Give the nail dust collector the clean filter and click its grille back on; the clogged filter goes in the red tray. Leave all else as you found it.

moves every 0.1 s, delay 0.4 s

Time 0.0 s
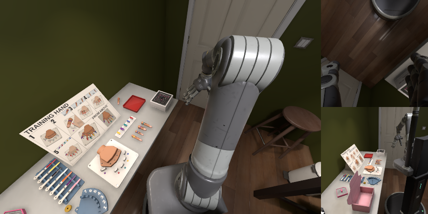C549 R567642394500600500402500481152t500408676i530590678m500590678r470590678e545533307 E489549

hold
E508500
E530500
E561500
E594500
E621500
E639500
E645500
E639500
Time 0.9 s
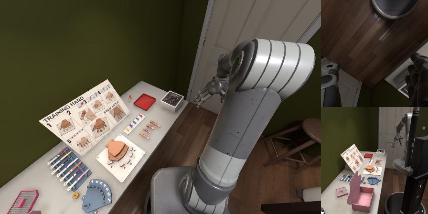C549 R593642382500600500400500497152t500408676i530590678m500590678r470590678e557533299 E499549

E622500
E595500
E560500
hold
hold
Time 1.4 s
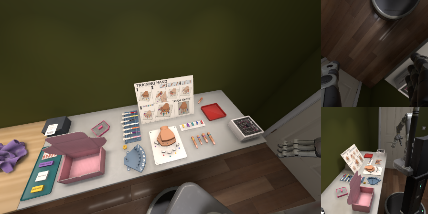C549 R672642279500600500425500566152t500408676i530590678m500590678r470590678e589533243 E542549

hold
hold
hold
hold
hold
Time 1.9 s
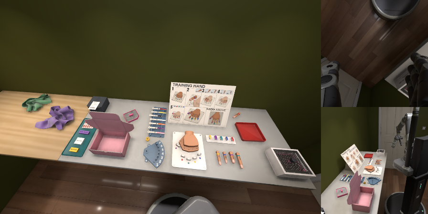C549 R679642232500600500446500584152t500408676i530590678m500590678r470590678e590533219 E557549

E490499
E467499
E435498
E403497
E377496
E361495
E355495
E362495
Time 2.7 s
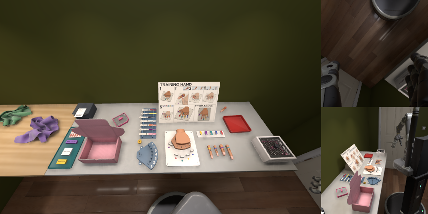C548 R676642262500600500432500573152t500408676i530590678m500590678r470590678e590533234 E547548

E380496
E408497
E443498
hold
hold
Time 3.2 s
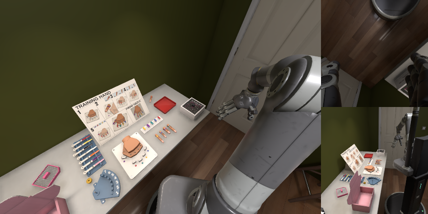C547 R607643372500600500400500507152t500408676i530590678m500590678r470590678e563533293 E504547

hold
hold
hold
hold
hold
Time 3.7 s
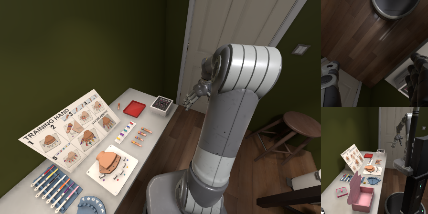C546 R567643394500600500402500481152t500408676i530590678m500590678r470590678e545533306 E489546

Ri500504498r500504498
Ri500515493r500515493
Ri500524487r500524487
Ri500527483r500527483
Ri500521485r500521485
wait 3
R494500503500502500500t500503500m500498500
